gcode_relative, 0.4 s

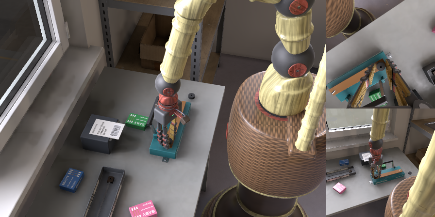R 410 81 825, 0 0 -100, 55 83 0, 34. Camera 233 1126 2098, 13 -68 -72, -99 -17 -1

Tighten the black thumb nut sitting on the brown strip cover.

G91 G1 X1.6 Y-0.2 Z-0.4 A0.0 B0.2 C50.6 S33.6
